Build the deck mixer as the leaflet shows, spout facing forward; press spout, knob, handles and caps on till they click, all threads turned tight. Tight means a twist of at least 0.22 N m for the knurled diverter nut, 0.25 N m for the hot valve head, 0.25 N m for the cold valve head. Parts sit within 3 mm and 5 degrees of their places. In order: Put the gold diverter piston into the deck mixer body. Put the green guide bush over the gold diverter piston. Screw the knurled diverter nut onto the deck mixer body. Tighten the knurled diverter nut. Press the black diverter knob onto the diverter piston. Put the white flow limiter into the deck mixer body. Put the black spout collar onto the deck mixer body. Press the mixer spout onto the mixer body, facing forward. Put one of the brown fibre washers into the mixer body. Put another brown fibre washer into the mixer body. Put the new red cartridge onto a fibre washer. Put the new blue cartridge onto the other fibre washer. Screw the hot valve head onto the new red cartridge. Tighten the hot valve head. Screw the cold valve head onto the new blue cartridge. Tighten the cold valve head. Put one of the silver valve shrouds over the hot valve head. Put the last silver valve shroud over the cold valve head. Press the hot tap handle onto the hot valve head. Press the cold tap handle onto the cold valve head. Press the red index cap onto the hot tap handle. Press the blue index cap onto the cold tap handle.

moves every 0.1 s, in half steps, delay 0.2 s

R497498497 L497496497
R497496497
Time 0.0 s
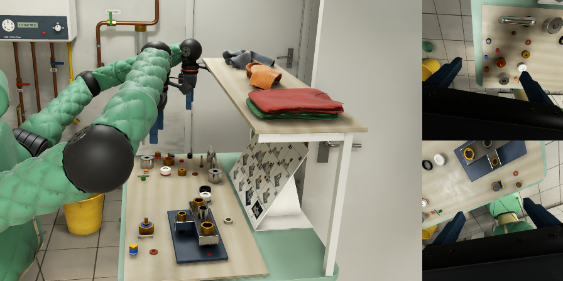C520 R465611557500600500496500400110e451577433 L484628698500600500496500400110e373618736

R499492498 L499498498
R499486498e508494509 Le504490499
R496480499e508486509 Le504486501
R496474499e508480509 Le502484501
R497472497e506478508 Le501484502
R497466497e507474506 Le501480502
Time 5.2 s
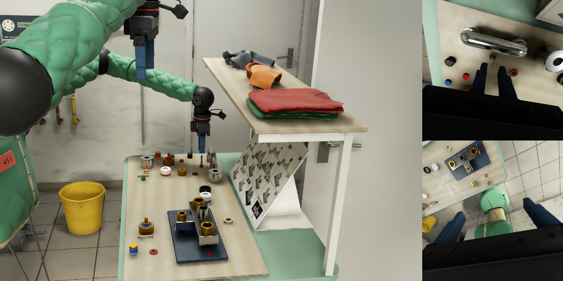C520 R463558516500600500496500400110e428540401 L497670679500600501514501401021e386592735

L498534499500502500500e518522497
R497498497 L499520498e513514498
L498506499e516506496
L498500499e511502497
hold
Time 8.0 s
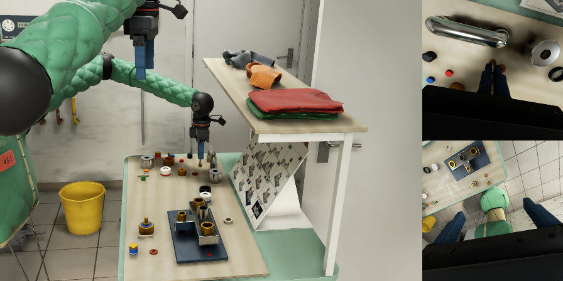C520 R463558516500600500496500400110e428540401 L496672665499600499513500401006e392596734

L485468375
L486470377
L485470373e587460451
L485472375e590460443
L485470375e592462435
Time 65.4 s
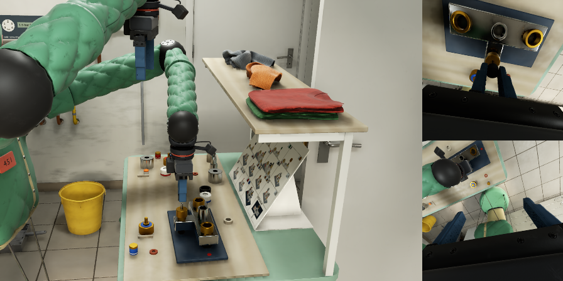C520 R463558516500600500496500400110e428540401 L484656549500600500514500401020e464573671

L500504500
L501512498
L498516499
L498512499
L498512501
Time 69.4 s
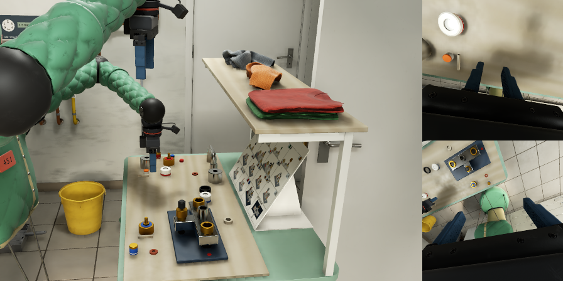C520 R463558516500600500496500400110e428540401 L453671636500600499514499401034e379602738

L473524569
L483514543
L492504519
hold
L499496498
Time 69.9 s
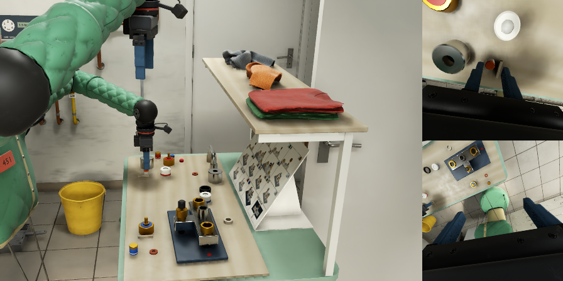C520 R463558516500600500496500400110e428540401 L445679658500600499514500401034e350613741

hold
hold
hold
L497496497
L497496495
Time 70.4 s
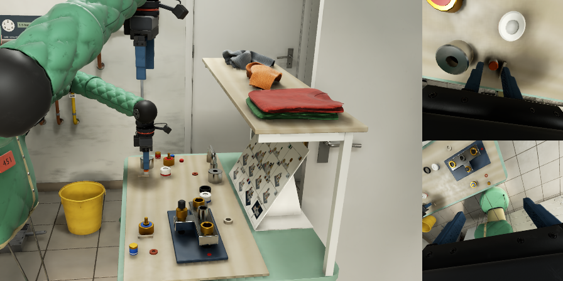C520 R463558516500600500496500400110e428540401 L445679659500600500514500401034e350613741

hold
hold
hold
L498514499
L499528498
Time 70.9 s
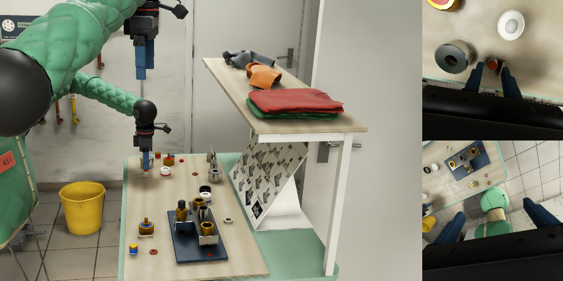C520 R463558516500600500496500400110e428540401 L445679658500600500514500401034e350613741

L499526498
L499512498
hold
hold
L498496499501502498481
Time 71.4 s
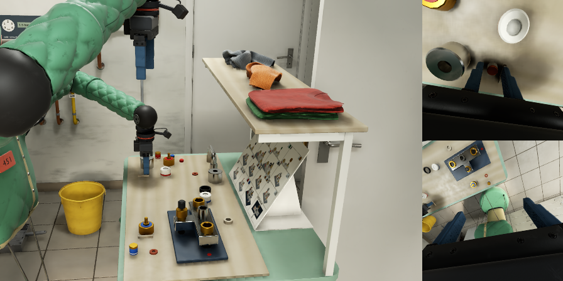C520 R463558516500600500496500400110e428540401 L445684658500600500514500401034e351613741

hold
L499498498500500500500
hold
hold
hold
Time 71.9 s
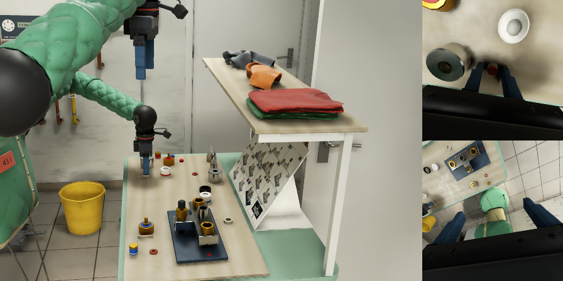C520 R463558516500600500496500400110e428540401 L445684658500600500513500401034e351613741

L496496499
hold
L498496499500500500496
hold
hold
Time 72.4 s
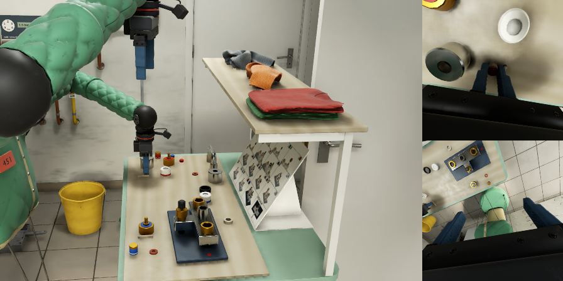C520 R463558516500600500496500400110e428540401 L445684658500600500513500401019e351613741

hold
L499482498
L500466492
L515460463
L533462429
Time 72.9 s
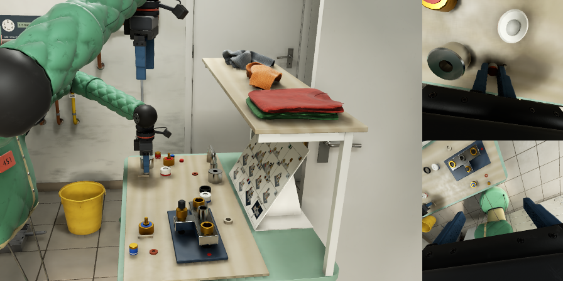C520 R463558516500600500496500400110e428540401 L445682658500600500513500401019e351613741

L550464402
L554468393e657444475
L553470390e658438465
L553466390e658438452
L552468388e654446443
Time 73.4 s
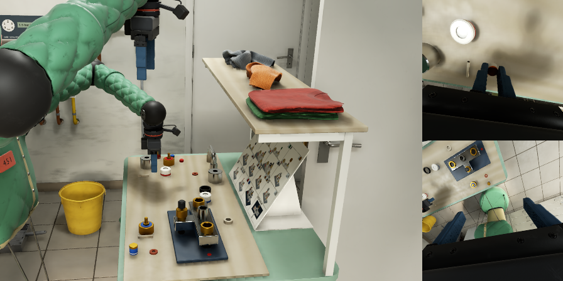C520 R464558516499600500496500400110e428540401 L456674637500600500513500401019e377604738

L553470390e646448435
L553474390e638454428
L553474390e629458421
L554472387e625458414
L553472390
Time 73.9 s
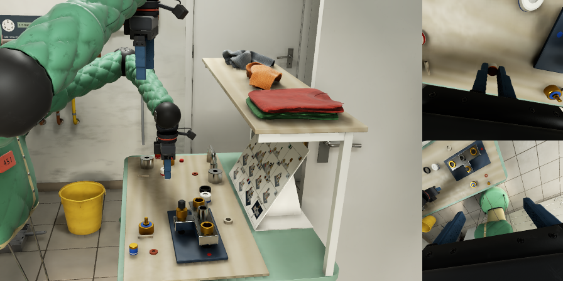C520 R463558516500600500496500400110e428540401 L470667609500600500513500401019e415589723

L553474390
L553476390e601478403
L555476389e597478397
L555478389e589482395
L552482392e578486396
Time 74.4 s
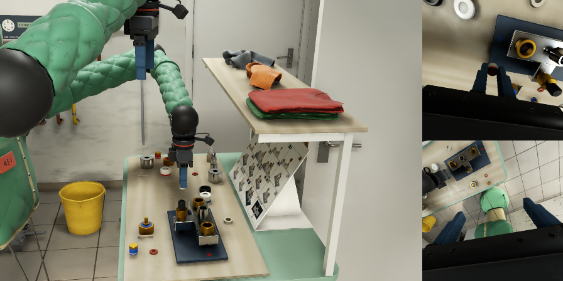C520 R463558516500600500496500400110e428540401 L485661580500600500513500401019e444580700

L552484392e575494395
L541492416e556500414
L528502441
L513502470
hold
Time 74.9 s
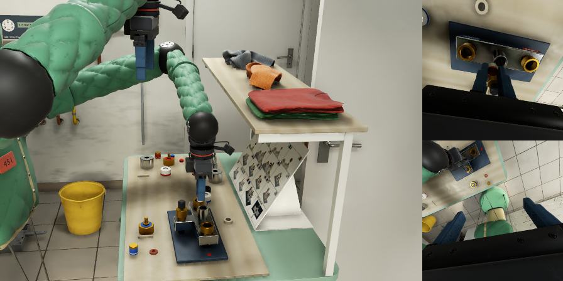C520 R463558515500600500496500400110e428540401 L498658554500600501513501401019e463575674

hold
hold
hold
hold
L499498502
L499498504
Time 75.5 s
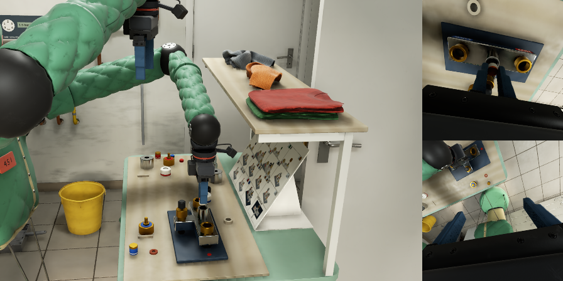C520 R463558516500600500496500400110e428540401 L499658551500600500513500401019e465576670

hold
hold
L498498501
hold
L498502499
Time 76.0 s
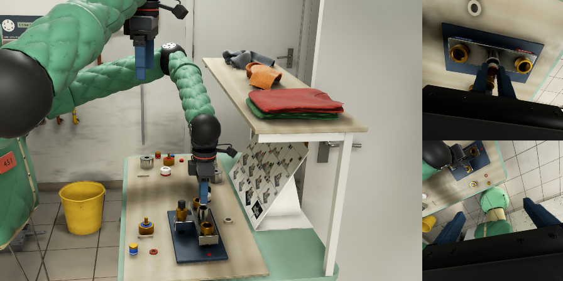C520 R463558516500600500496500400110e428540401 L499658552500600500513500401019e465576670

L500510500
L500514500
L499514502
L498512501
L498514501
L498510499
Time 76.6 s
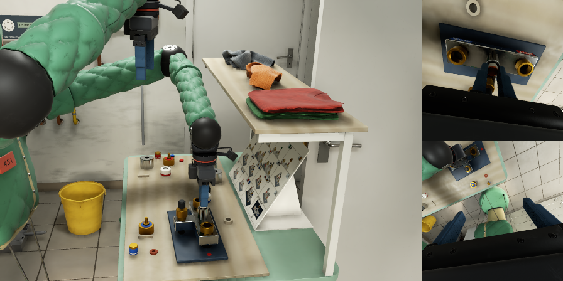C520 R463558516500600500496500400110e428540401 L499661552500600500513500401019e465577670

L498504499
hold
hold
L498498501500500500510
hold
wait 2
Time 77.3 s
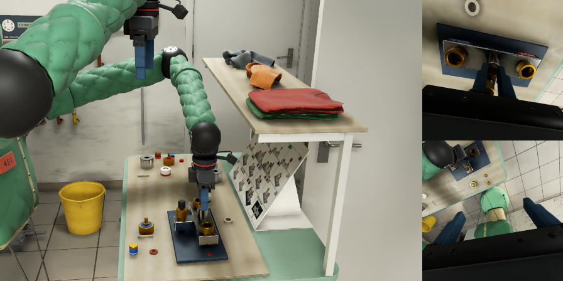C520 R463558516500600500496500400110e428540401 L499664552500600500513500401019e466579670

hold
hold
L498492501
L498484501
L498478522500500500527
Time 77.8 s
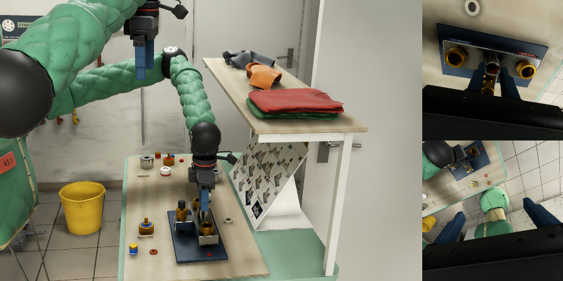C520 R463558516500600500496500400110e428540401 L499664552500600500513500401029e466579670

L499480560e472498546
L500488594e456506571
L501500611e446514584
L501512617e444526584
L500518615e441526581
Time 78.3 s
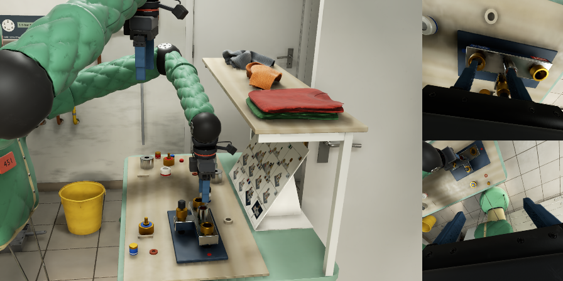C520 R463558516500600500496500400110e428540401 L499661569500600500513500401056e456578685

L500522615e441530574
L502526613e440530568
L501528609e439528566
L500532608e441532558
L500536608e443534552
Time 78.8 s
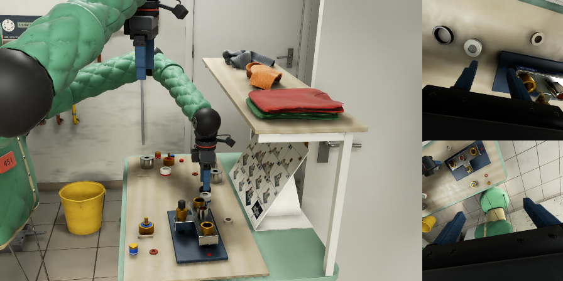C520 R463558516500600500496500400110e428540401 L500667595500600500513500401056e442583702

L501540602e447530545
L502540586
L501536561
L499524531
L499510512
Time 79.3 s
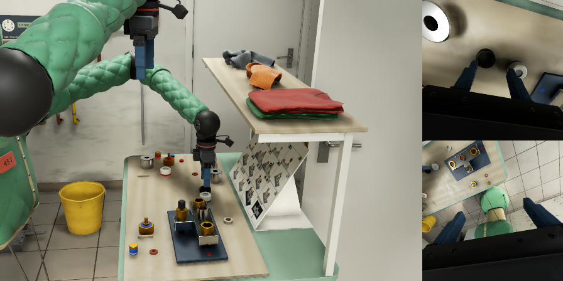C520 R463558516500600500496500400110e428540401 L501677621500600499513499401056e425591717

L498500499
hold
hold
hold
hold
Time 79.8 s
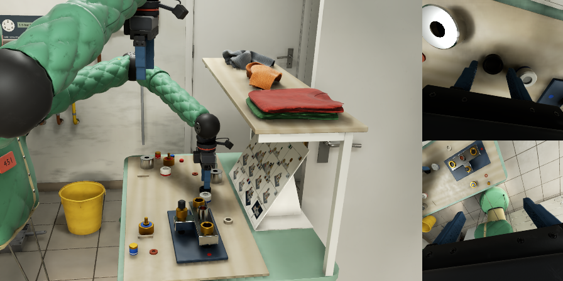C520 R463558516500600500496500400110e428540401 L501680624500600500513500401056e423593719

L497494495
hold
hold
hold
hold
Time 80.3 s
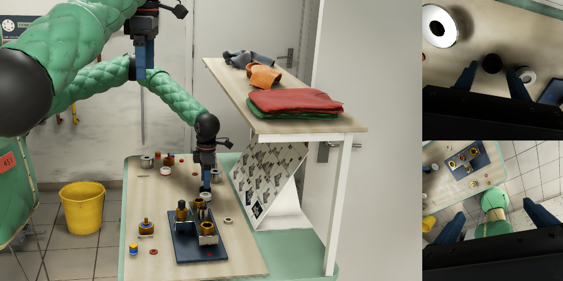C520 R463558516500600500496500400110e428540401 L501680624500600500513500401056e423593719

L496518499
L498536499
L498530499
L498512499501500498500
hold
hold
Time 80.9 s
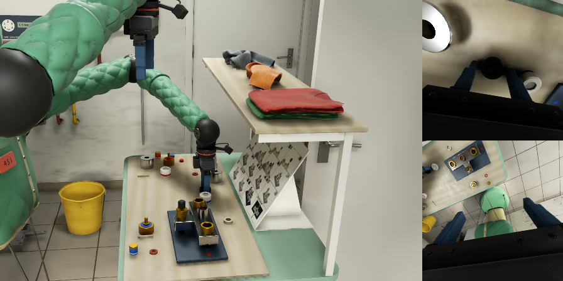C520 R463558516500600500496500400110e428540401 L501685624500600500513500401056e424595718

L499496498
L499496498500500500482
hold
hold
hold
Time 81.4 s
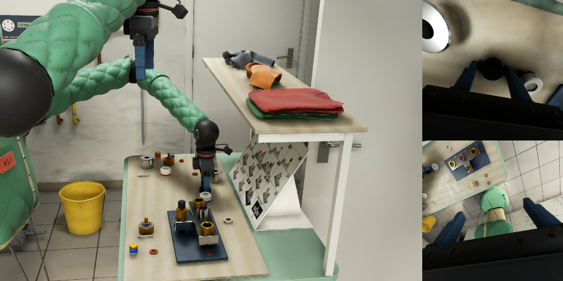C520 R463558516500600500496500400110e428540401 L501686624500600500513500401056e424595718

hold
L498498499500500500496
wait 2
L499482498
L498464493e508488494
L497446468e525476480
L495440438e543470467
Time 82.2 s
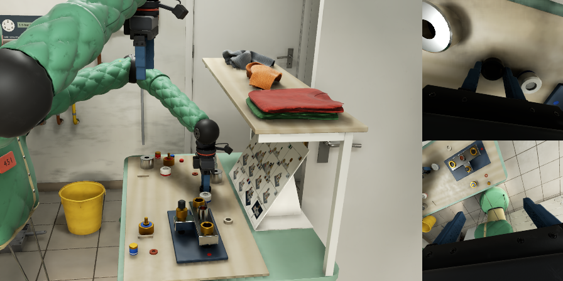C520 R463558516500600500496500400110e428540401 L501684624500600500513500401041e424595719

L495440409e563468450
L496444393
L496448384
L494454386e575472430
L493458383e577470421
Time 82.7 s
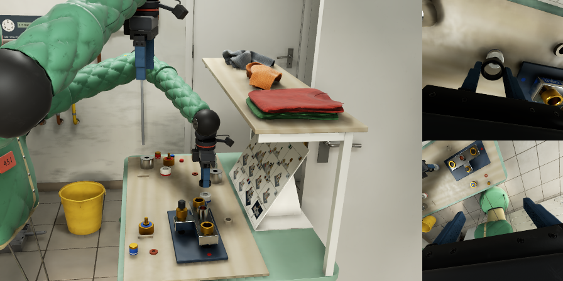C520 R463558516500600500496500400110e428540401 L500670604500600500513500401041e434587710

L493462383e577474414
L495466382e577482408
L496472380e574484405
L495482382e567484405
L495490390
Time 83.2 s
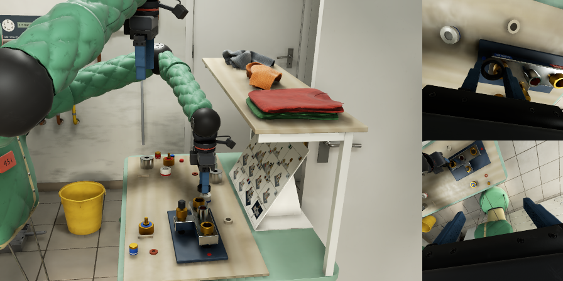C520 R463558516500600500496500400110e428540401 L499660574500600500513500401041e452579691

L495496417
L495502446
L497504476
hold
L498498501
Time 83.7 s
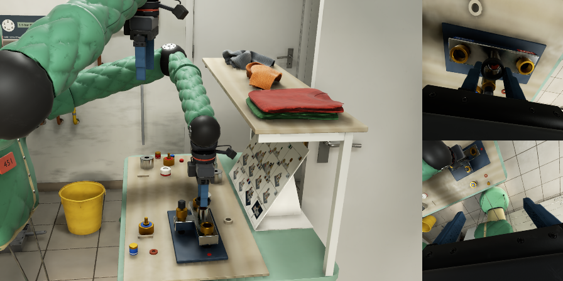C520 R463558515500600500496500400110e428540401 L498660552500600500513500401041e464576671

hold
hold
hold
L499498502
L499498504
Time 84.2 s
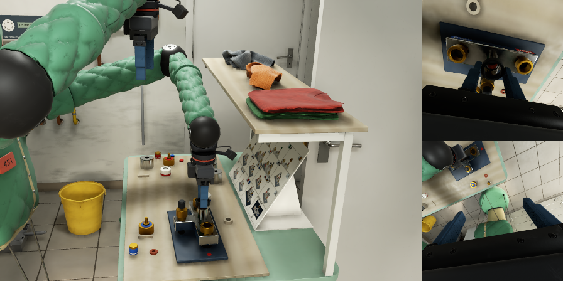C520 R463558516500600500496500400110e428540401 L498660551500600500513500401041e465577670

hold
hold
hold
L498504499
L498512499
L498514501
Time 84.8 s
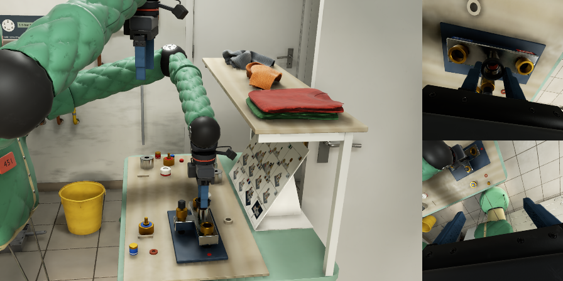C520 R463558516500600500496500400110e428540401 L499660552500600500513500401041e465577670

L498512501
L498514501
L498516501e507508492
L498518501e509512490
L498518499e509516492
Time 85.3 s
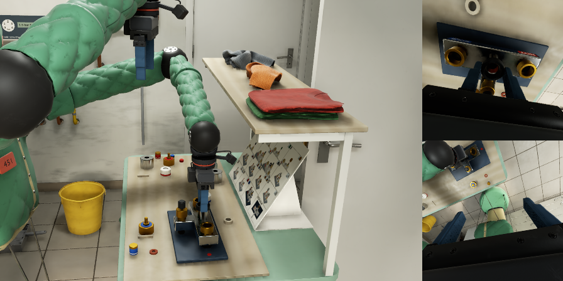C520 R463558516500600500496500400110e428540401 L499664552500600500513500401041e466579670

L498518499
L498518499
L498512501
L498508501
hold
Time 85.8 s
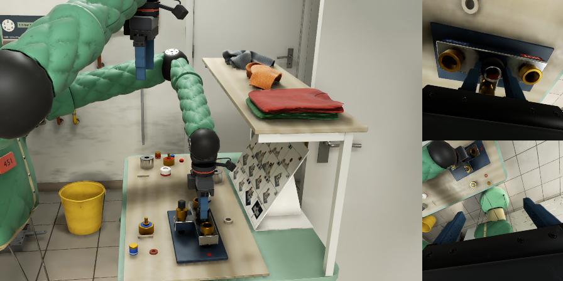C520 R463558516500600500496500400110e428540401 L499669552500600500513500401041e467581669

hold
L498498501500500500510
hold
hold
hold
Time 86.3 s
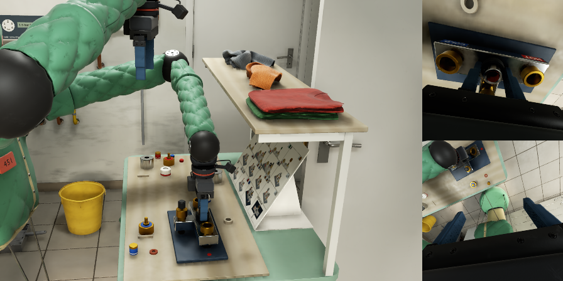C520 R463558516500600500496500400110e428540401 L498671552500600500513500401049e467582669

L498488499
L498472499
L489448503500494500485
L472424509500488500500e486468511
L457404519500478500500e474454524
L448392535500468500500e460444538
